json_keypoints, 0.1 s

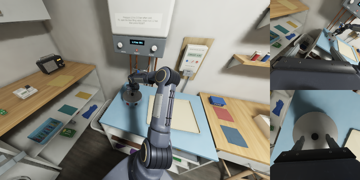R 536 -462 886, 26 -15 -95, -48 -88 0, 75. L 396 231 1088, 58 -70 -41, -61 -71 35, 110. Base. Head -41 41. Camera 35 -56 1487, 56 -50 -66, -66 -75 0
{"right": {"points": [505.0, -444.8, 1000.8, 559.4, -420.5, 886.2, 513.5, -504.1, 886.4]}, "left": {"points": [326.0, 314.6, 1137.4, 356.5, 184.2, 1110.8, 435.2, 276.9, 1064.7]}, "base": [0.0, 0.0, 0.000], "head": [-0.720, 0.721]}

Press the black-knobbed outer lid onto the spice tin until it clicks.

{"right": {"points": [490.2, -437.2, 1036.6, 546.8, -408.9, 922.0, 496.5, -500.6, 922.3]}, "left": {"points": [325.7, 314.9, 1137.2, 356.2, 184.5, 1110.6, 435.0, 277.1, 1064.6]}, "head": [-0.719, 0.721]}
